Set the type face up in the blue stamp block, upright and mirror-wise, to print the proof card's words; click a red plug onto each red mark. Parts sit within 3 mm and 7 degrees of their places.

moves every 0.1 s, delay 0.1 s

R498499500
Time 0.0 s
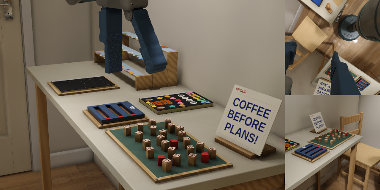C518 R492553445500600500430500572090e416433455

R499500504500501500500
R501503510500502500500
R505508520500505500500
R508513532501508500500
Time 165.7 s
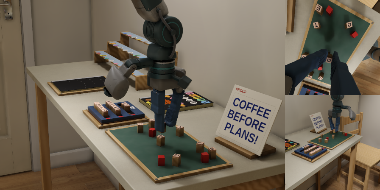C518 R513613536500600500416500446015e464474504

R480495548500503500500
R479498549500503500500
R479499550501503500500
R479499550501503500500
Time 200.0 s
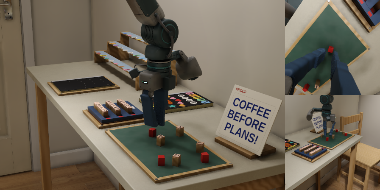C518 R514619554500600500560500580021e464484514

R499507500
R499511500
R499512500
R498509499
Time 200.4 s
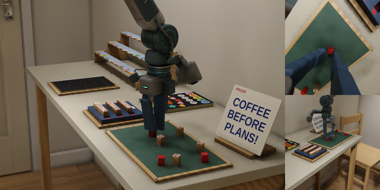C518 R514624554500600500560500580021e465487515

R498505498
R498502498
hold
hold
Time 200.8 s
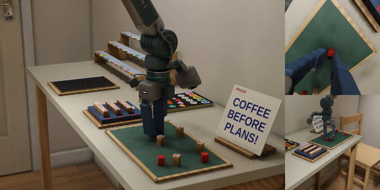C518 R513625554500600500560500580021e465488515

R499498499500500499491
hold
R499499500
hold
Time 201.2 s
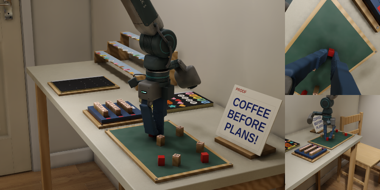C518 R513625554501600500560500580015e465488515

R499499500
R499499500500500500497
R499496500
R499484499
R498473500
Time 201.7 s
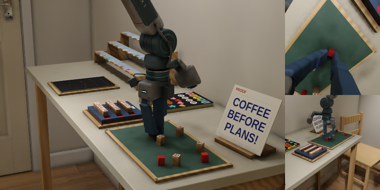C518 R513623554501600500560500580015e464486515

R495474503500502500500
R490483507500504500500
R482488514500507500500
R473490520500511500500
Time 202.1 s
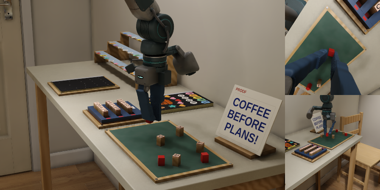C518 R510615556501600500564499577015e461481514

R466493526500514500500
R462496529500515500500
R461498530500516500500
R462499530500516500500
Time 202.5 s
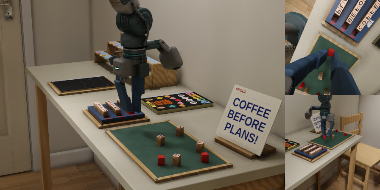C518 R495613568501600500579499562015e453478520

R465502527501514501500
R470505523501512501500
R479507515500508500500
R487506509500505500500
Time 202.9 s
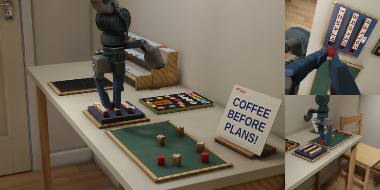C518 R481615579501600500590499544015e445478528

R494504503
R498502500
hold
hold
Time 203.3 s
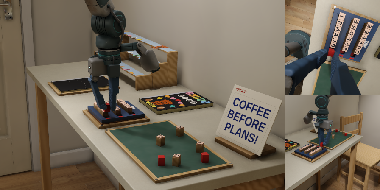C518 R479617581501600500591500542015e443480530

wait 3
R500499498
hold
hold
R500498499
hold
R500499499
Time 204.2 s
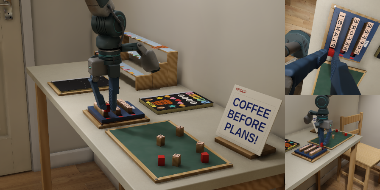C518 R479617580500600500591500542015e444480530

R500501499
R500503499
R500504499
R500505499
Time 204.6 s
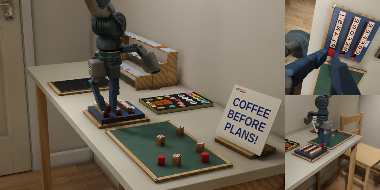C518 R479618580500600500591500542015e444481530

R500505499
R499504499
R499503499
R499501500
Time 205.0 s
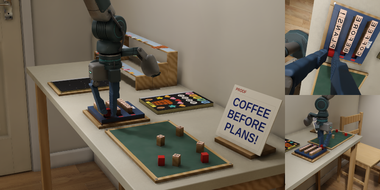C518 R479621581500600500591500542015e445483531

R499501501
R499502500
R499504499
R500503499
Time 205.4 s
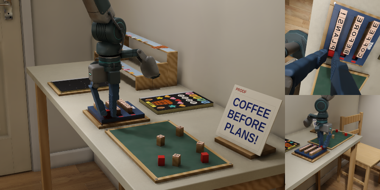C518 R479623581500600500591500542015e445484532

hold
hold
R500498499501500500506
hold
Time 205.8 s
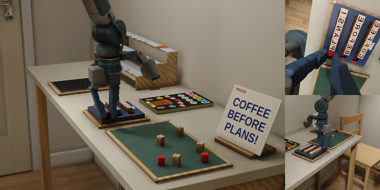C518 R479623581500600500591499542018e445484532

hold
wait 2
R500496499
R501491499
R500488499
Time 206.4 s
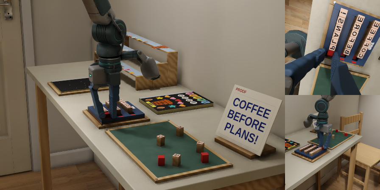C518 R479622581500600501591499542021e445483531

R499487499
R499490499
hold
hold
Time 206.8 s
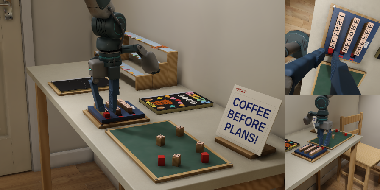C518 R479618581500600501591499542021e444481530

R499498499
R494499496
R489500493
R491503495
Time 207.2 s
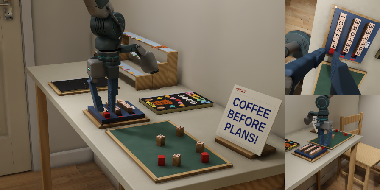C518 R477618580500600501591499542021e443480530

R497505498
R500507499
R500506499
R500507498
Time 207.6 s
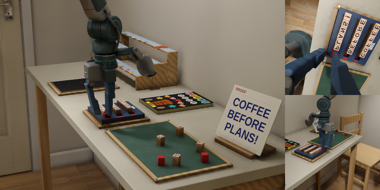C518 R476620580500600501591499542021e443481531

R500509498
hold
R499509498
hold
hold
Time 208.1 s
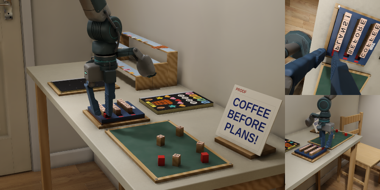C518 R476621580500600502591499542021e443481531

R499502498
R499496498
R499493498
R500490497
R502488493500498500500
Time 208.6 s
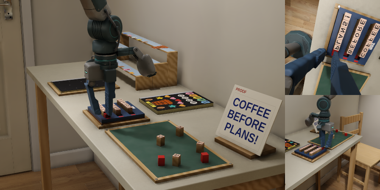C518 R476620580500600501591499542021e443480531

R506487487499494500500
R512488475500488500500
R518489464500482500500
R523492453500478500500
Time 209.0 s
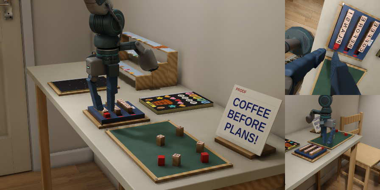C518 R479615574500600500586499551021e444476526

R526495449500476500500
R527497447500475500500
R526499447499474500500
R526499447499474500500
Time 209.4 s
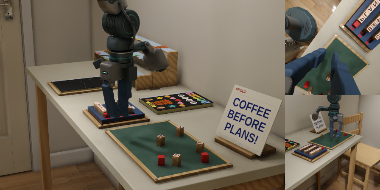C518 R492613550500600501559499581021e454470511

R526499447500474500500
R526501447500474500500
R525504448499474499500
R523507453499476499500
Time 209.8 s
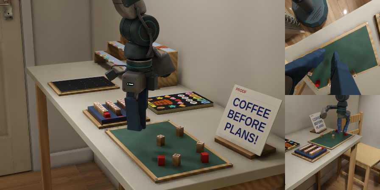C518 R502613530500600501528499596021e460469501

R519509460499480500500
R514509472499486500500
R508507484500491499500
R502504493
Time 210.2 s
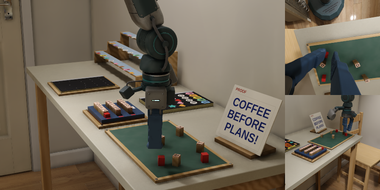C518 R512618511500600501497499600021e468472491

R499501498
R499500500499500500500
hold
hold
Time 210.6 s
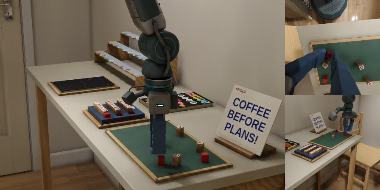C518 R513619510500600500494500600021e469473491

hold
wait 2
R497498501
hold
hold
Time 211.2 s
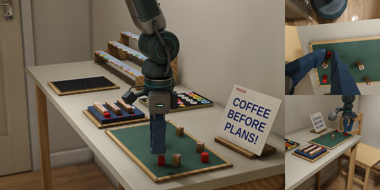C518 R512619511500600500495500600021e469473491

R499499500
hold
R499500500
R499503500
R499507500
R499511500
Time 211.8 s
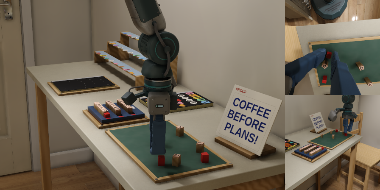C518 R512620511500600500495500600021e470474492

R499512500
R499509499
R499505498500500500491
R498502498
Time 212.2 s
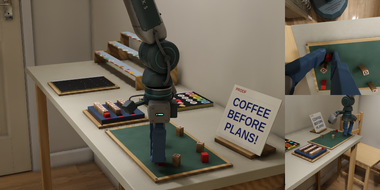C518 R512625511500600500495500600021e471477492

hold
hold
hold
R499498500
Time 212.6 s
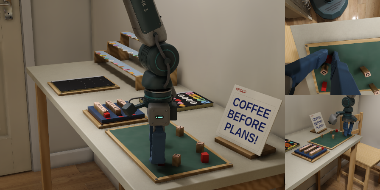C518 R512626510500600500495500600015e472477492

R499495500
R499484500
R499473501
R497475506500496500500
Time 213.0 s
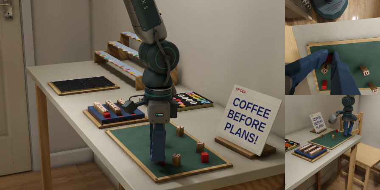C518 R512621510500600500495500600015e469473491

R493483513500490500500
R489489526500480500500
R485490538500471500500
R481492547500464500500
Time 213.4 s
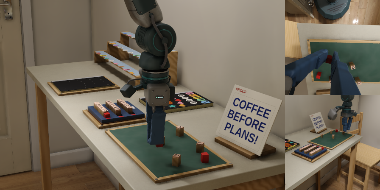C518 R510615516500600500478500598015e465470494

R479495553501460500500
R479498555501458500500
R479499555500458500500
R479499555500458500500
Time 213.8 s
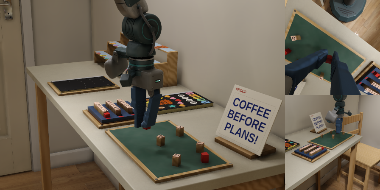C518 R501613539501600500427500569015e458470506

R478499555501458501500
R479499555501458501500
R479499554501459500500
R481502549501463500500
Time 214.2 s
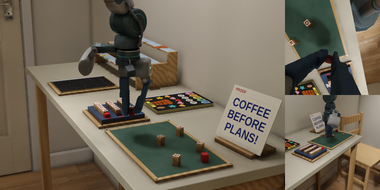C518 R492613563500600500401500511015e451475520

R484505541501468500500
R489507528501477500500
R493506516500486500500
R497504507501494500500
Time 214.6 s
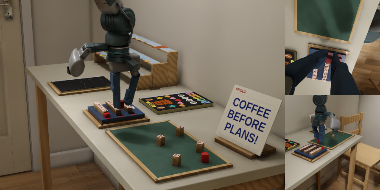C518 R485615581500600500407500463015e446481529

R499502501
hold
R500499498500500500500
hold
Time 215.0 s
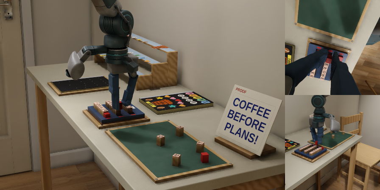C518 R484617583500600501409501458015e446483530

hold
R500498499
hold
hold
R501498498
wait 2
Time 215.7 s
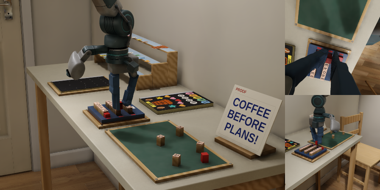C518 R484617583500600500409501458015e446483530

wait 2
R499501499
R500504499
R500505499
R500504499
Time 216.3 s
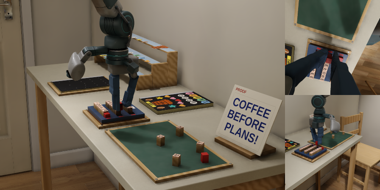C518 R484618583500600500409501458015e446484531

R499504499
R499504499
R499503500
R499501501
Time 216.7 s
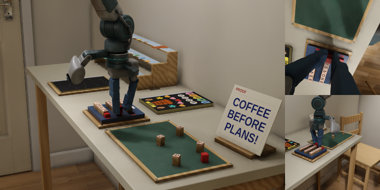C518 R484620583500600500409501458015e447485531

R499501501
R500502500
R500503499
R500503499
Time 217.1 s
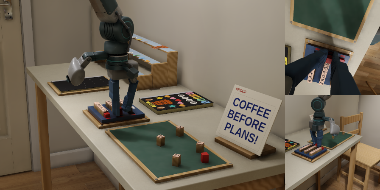C518 R484622584500600500409501458015e447487532

hold
hold
hold
R499499499500500500510
R499499499500500500506
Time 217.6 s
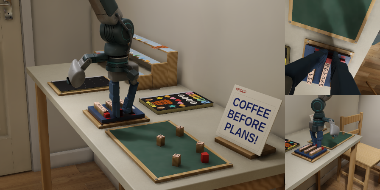C518 R484623584500600500409501458015e447487532

hold
hold
R500498498
R499498498
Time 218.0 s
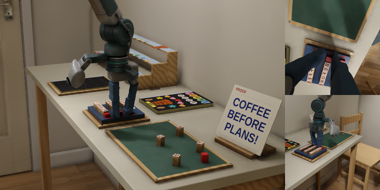C518 R484623584500600500409501458021e447487532

R499496498
R499491499
R499488499
R500487499
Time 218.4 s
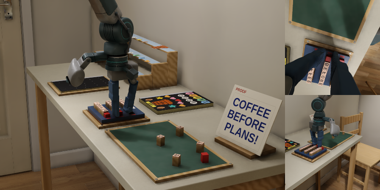C518 R484621584500600500409501458021e446485532

R500490499
R500494499
hold
hold
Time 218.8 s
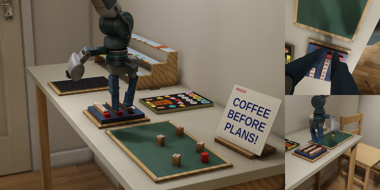C518 R484618584500600500409501458021e446483531

hold
R506500501
R512501502
R509503501
R502505500
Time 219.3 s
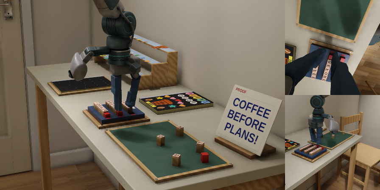C518 R487618584500600500409500458021e447485531

R499506500
R499506499
R499507499
R499509499
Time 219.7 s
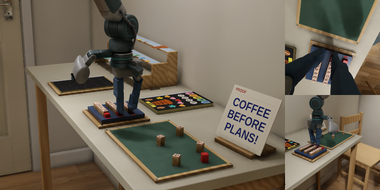C518 R487620585501600501409501458021e448487532

R499509498
R499509498
hold
hold
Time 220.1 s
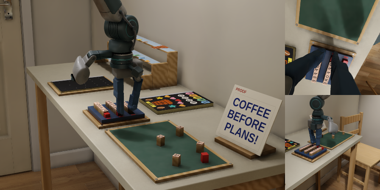C518 R487621585500600501409501458021e448488532

R499502499
R499496499
R499492499
R500490497
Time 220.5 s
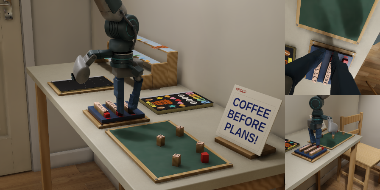C518 R487619585500600500409500458021e448487531

R503488493
R507487487500501500500
R515488476500503500500
R522490466500504500500
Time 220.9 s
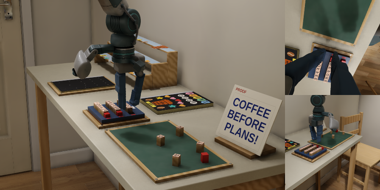C518 R491615579501600500408501460021e449482527

R528492457500504500500
R532495452500505500500
R533497450500505500500
R533498450500505500500
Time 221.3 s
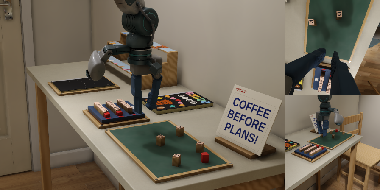C518 R503613562500600501406500466021e455479519

R533498451499505500500
R532499451499505500500
R532499451499505499500
R532499451500505499500
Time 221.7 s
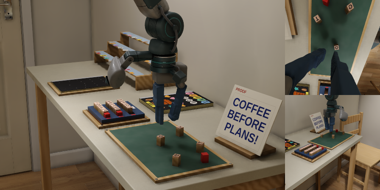C518 R518613541500600501404500473021e464478507

R533501452500505500500
R532505452499505500500
R528507456499505499500
R523508463499504499500
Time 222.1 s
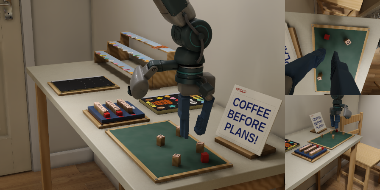C518 R533615520499600501402500480021e473480494

R517507474499503499500
R509507485
R504504494
R500502498
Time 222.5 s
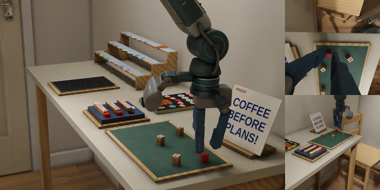C518 R540618510500600500401500484021e478485488

hold
hold
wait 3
R497499501
hold
